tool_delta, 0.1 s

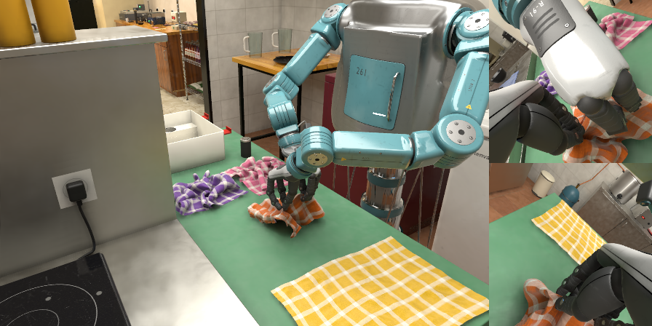R 149 517 857, 0 100 -1, 44 0 -90, 0, tips 16 36 124, 23 49 125, 4 47 125. L 84 516 817, 0 100 0, 68 0 -73, 0, tips 14 -42 124, 22 -47 125, 4 -51 125. Base. Camera 601, -1 44 90, 100 3 0

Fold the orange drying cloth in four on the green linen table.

R500501500t502521492i496485493m501494497 L499501500t503482493i497512494m501505498 B500500500
